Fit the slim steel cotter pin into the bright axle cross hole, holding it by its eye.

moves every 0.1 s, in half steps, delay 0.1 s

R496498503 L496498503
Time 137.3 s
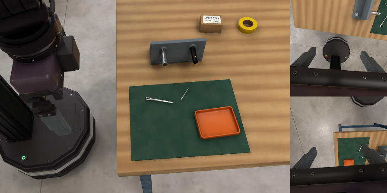C559 R466591305500600500489500599110e390517303 L476589419500600500511500401110e398508455

R497498501
R498498495504502497500
R497498483507504495500
R497500471511506492500 L497500501
R497502462514508489500
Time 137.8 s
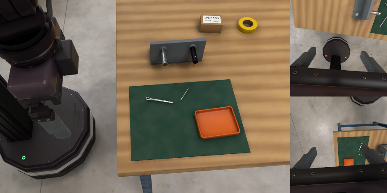C559 R466591303502600503490497600110e389519301 L476589419500600500511500401110e398508455

R498508456519508485500
R498516452522508482500e468544457
R498526450526510484500
R502536456529508483500
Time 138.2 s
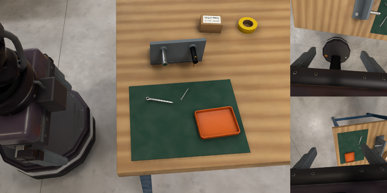C559 R466594293513598517496483599110e381527292 L476590419500600500511500401110e398508455

R509550464531506480500
R514562476531504480500
R523570494532502480500
R533574514531498482500e514598469
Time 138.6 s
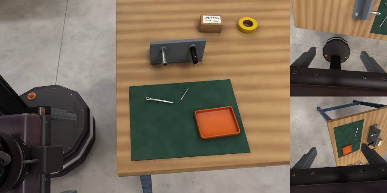C559 R469605285528588538496461592110e376544281 L476590419500600500511500401110e398508455

R543576535530494481500e527602478
R552574557527490482500e539598489
R559566575522486482500e552588499
R563556588520484483500e561582508
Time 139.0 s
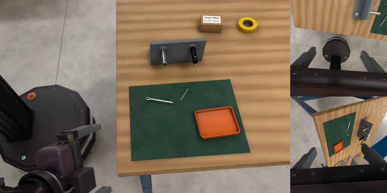C559 R479622291536572559485442580110e381565276 L476590419500600500511500401110e398508455

R562546599515482483500e565568513
R560532602513482484500e566552520
R557518600508482484500e569542524
R549512594505482487500e566532529
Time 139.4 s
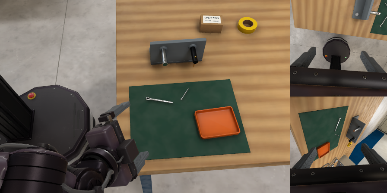C559 R496633315534558574465435567110e398582281 L477590419500600500511500401110e398508455

R540504585504484488500e560522528
R531500572501486489500e550514525
R521498556500488491500e540508523
R516496539501492494500e531502518
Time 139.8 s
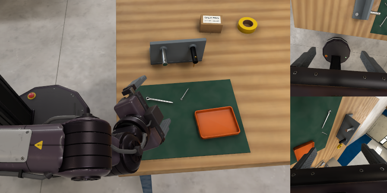C559 R504635331530554579453437561110e406585285 L477590419500600500511500401110e398508455

R506496523500496496500e517502511
R500496509
hold
hold
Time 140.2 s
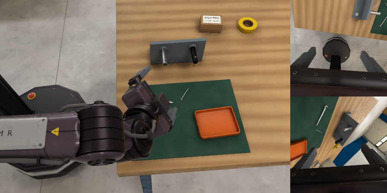C559 R507634336529552580448438559110e410585286 L476590419500600500511500401110e398508455

hold
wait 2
R493496505
hold
hold
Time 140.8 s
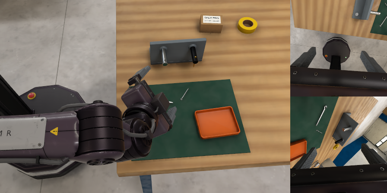C559 R506634337529553580448438559110e409585286 L477590419500600500511500401110e398508455

hold
R503502508492498498488
R511510514483496498477
R514516521474492498500
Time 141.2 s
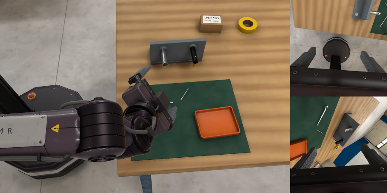C559 R508635338528557577447442562110e411585288 L476589419500600500511500401110e398508455

R518518522468490497465
R519520521465488498500
R518520518464486500464
R517520515464486500500
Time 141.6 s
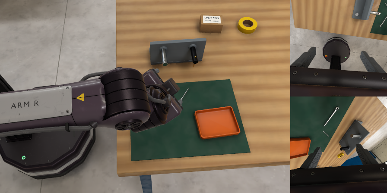C559 R512640342522575563440460569071e422582295 L477590419500600500511500401110e398508455

R515522514464486500481
R514524516466486501500
R514524516466484501489
R512526515465484503500e552472566
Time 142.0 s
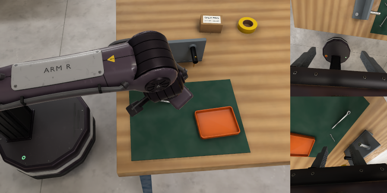C559 R516645344516587546433476570045e430579302 L476590419500600500511500401110e398508455

R512526513467484503488e549466572
R511526510469482504500e548474583
R511532510468482506489e548482600
R508534511467482508500e546492617
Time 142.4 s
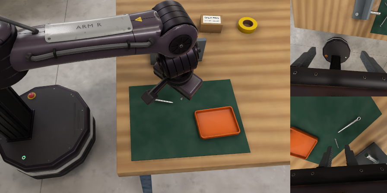C559 R519652347508597524424490565022e440573317 L476590419500600500511500401110e398508455

R509534509468484506500e538508625
R505536507472486506500e523522624
R502532505479488505500e515538613
R498522504e506542572
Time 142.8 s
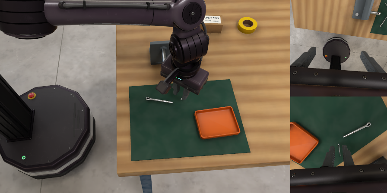C559 R523661348500600501417499555018e448575347 L477590419500600500511500401110e398508455

R494520504
R491514500498500499500
R489506499
R491500500
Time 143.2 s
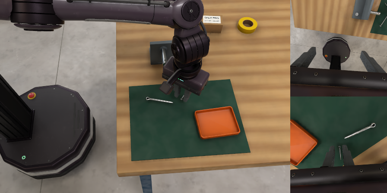C559 R523665349500600500416500555018e448579351 L476590419500600500511500401110e398508455

hold
hold
hold
hold
hold
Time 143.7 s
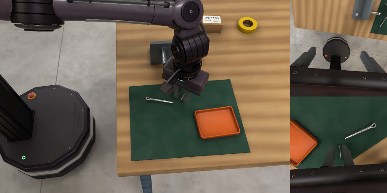C559 R523665349500600500416500555018e448579350 L476590419500600500511500401110e398508455

R488510501
R486522502
R486524502
R488518501
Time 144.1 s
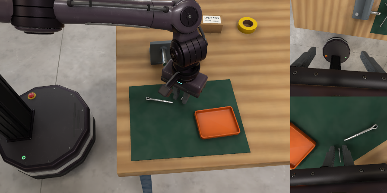C559 R522668349500600500416500555018e448581350 L476590419500600500511500401110e398508455

R493508501
R492504503
L496498503
hold
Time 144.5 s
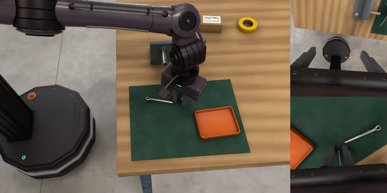C559 R522671349500600500416500555018e447583351 L476589419500600500511500401110e398508455

R491498500
R491498500500500500482
hold
hold
hold
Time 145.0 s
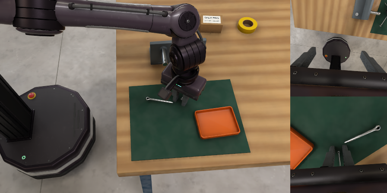C559 R522671349500600500416500555018e447583351 L476589419500600500511500401110e398508455

hold
hold
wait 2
R490494502
R490488502
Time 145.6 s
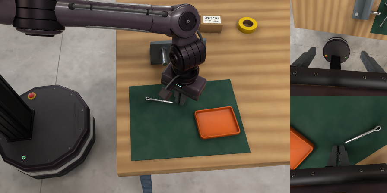C559 R522671349500600500416500555005e447583351 L476590419500600500511500401110e398508455

R491476500501496498500
R490460502502486496500e502458456
R489450504501480494500e499448435
R488452505503474490500e492458431
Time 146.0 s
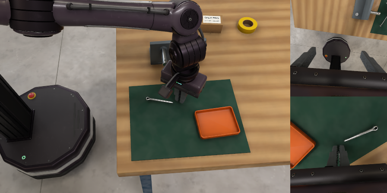C559 R522666349501600501414501551005e448577345 L477590419500600500511500401110e398508455

R488462505504476493500e492472453
R491470504503482495500
R493482505
R496490504500496500500
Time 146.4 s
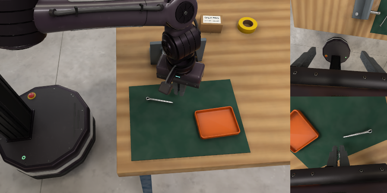C559 R521658349507600503407505535005e445569331 L476590419500600500511500401110e398509455

R494498504500498500500
hold
R496498500
hold
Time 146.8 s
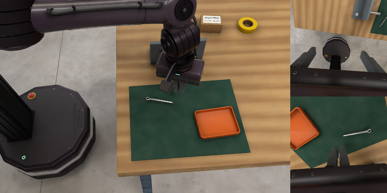C559 R521657349507600503406506534005e445568330 L477589419500600500511500401110e398509455

hold
R496500500
hold
hold
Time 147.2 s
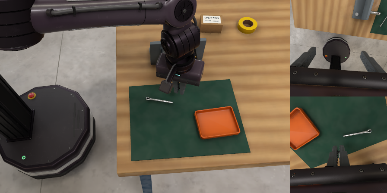C559 R521657349507600503406506534005e445568331 L476589419500600500511500401110e398509455

hold
R494488504502492496500
R493478505503482490500
R493472505506472483500
R492468507508464479500
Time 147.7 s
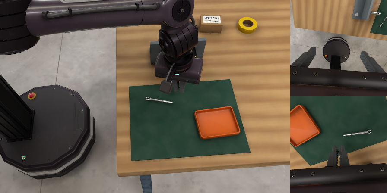C559 R521655350510599505404509528005e443566326 L477590419500600500511500401110e398508455

R490464511506458474500
R490466515504454471500
R490470515503454468500
R492472516501454467500
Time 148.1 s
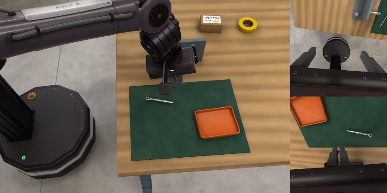C559 R519648351526595515404527497005e435563310 L476589419500600500511500401110e398509455

R492474516499454466500
R492474516498456463500
R490478515497458462500
R490478515493460461500e467502468
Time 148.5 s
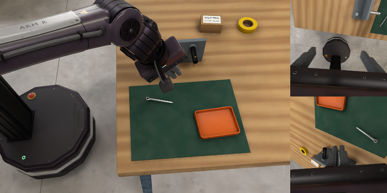C559 R518643355543586527421550466005e426563298 L476589419500600500511500401110e398509455

R492478516491462460500
R491480518489462459500
R491486518488464458500
R491484518486466457500
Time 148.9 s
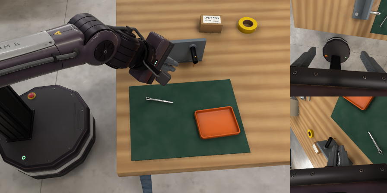C559 R516638358558573537453566442005e417564291 L476590419500600500511500401110e398508455

R491484518484468456500
R491486518483470453500
R491488518483474453500
R491488518481476453500
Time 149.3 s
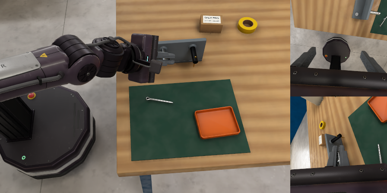C559 R515635362570556545493567427005e411568286 L476589419500600500511500401110e398508455

R491490518480476452500
R491492518478478451500e498530499 Le506504496
R492492521479482449500e503536504
R492494521477486448500
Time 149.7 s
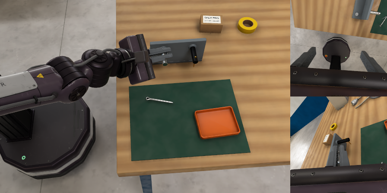C559 R514634365578536551529551419005e409573285 L476589419500600500511500401110e398508455

R493498519476488450500
R492500521476490450500
R493500519480494456500e524536519
R495504515482496464500
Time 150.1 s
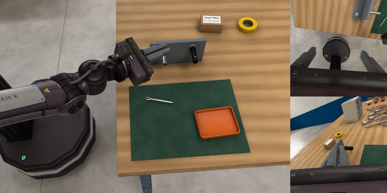C559 R512634370583512554552516416005e413581288 L476590419500600500511500401110e398508455

R494506512488498474500
R494504512495500484500
R497506510496500494500
R498506508
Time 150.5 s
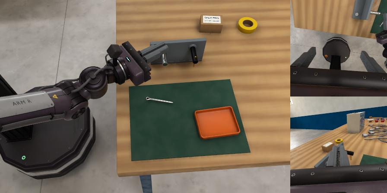C559 R511635372584502555555501416005e417585291 L476589419500600500511500401110e398508455

hold
hold
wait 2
R498498504
hold
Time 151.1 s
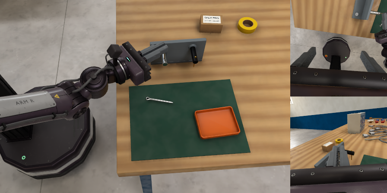C559 R512636373584502555555500416005e417585291 L476589419500600500511500401110e398508455

R499498502
hold
hold
R499500502
R501502503
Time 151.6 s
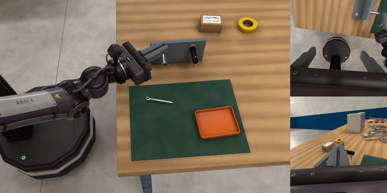C559 R512636373584502555555500416005e417585291 L476589419500600500511500401110e398508455

hold
R496502503
R496504503
R496504503
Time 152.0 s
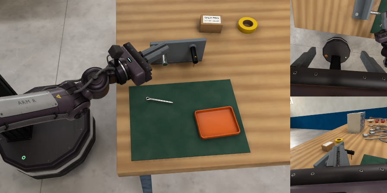C559 R512637373584503555555500416005e417586292 L476590419500600500511500401110e398508455

R497504501
R497504501
hold
R499500502
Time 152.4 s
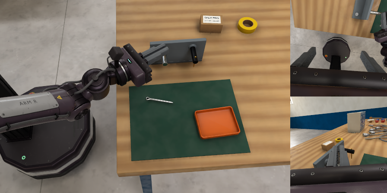C559 R512638373584502555555500416005e418586292 L476589419500600500511500401110e398508455

hold
hold
R496504500
R496512500
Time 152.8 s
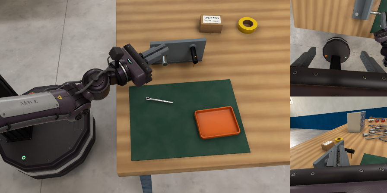C559 R512638373584502555555500416005e418586292 L476589419500600500511500401110e398508455

R497518501496500503500
R497522501495500506500
R496524503494500508500
R496524503493500510500
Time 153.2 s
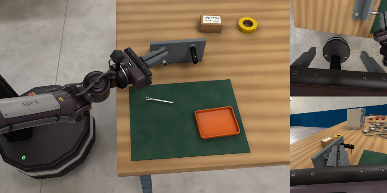C559 R512643373584506555555500416005e418587293 L476589419500600500511500401110e398508455

R499520502495500509500
R499514502496500507500
R497510501
R497504501
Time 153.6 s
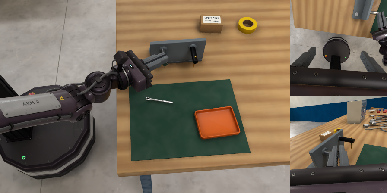C559 R512648373583513554555500416004e419587293 L476589419500600500511500401110e398508455

R497502501
hold
hold
R497502501499500502515
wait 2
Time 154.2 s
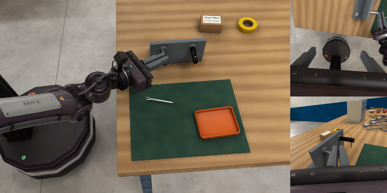C559 R512648373583513554555500416004e419587293 L476589419500600500511500401110e398508455

hold
hold
hold
R496492500
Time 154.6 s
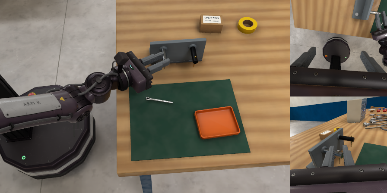C559 R512649373583514554555501416019e419587293 L477590419500600500511500401110e398508455

R490484497
R479470489
R465456480
R456450476
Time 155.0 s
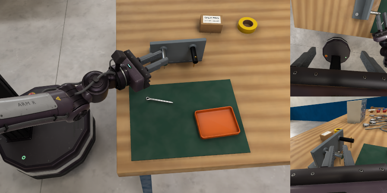C559 R509644371583514554555500416019e413584289 L477590419500600500511500401110e398508455

R453448474
R460454477
R471464483
R482478491
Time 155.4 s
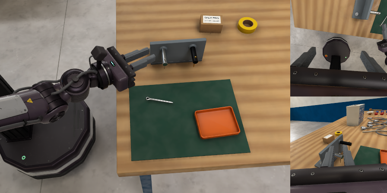C559 R500634365583514554554500416019e401579282 L476589419500600500511500401110e398508455

R492490498
R496496503
hold
hold
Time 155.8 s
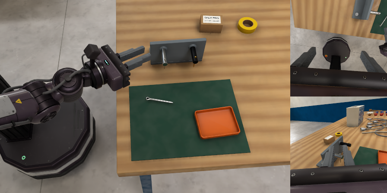C559 R499632364583514554555500416019e400579281 L477590419500600500511500401110e398508455

hold
hold
hold
hold
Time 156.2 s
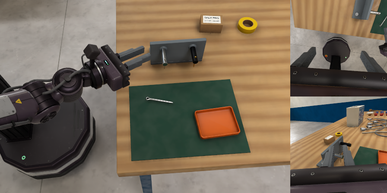C559 R499632364583514554555500416019e400579281 L476589419500600500511500401110e398508455

hold
hold
hold
hold
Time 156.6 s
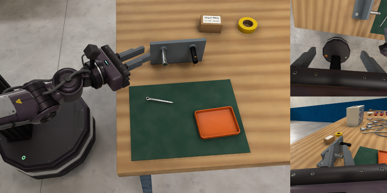C559 R499632364583514554555500416019e400579281 L476589419500600500511500401110e398508455

done
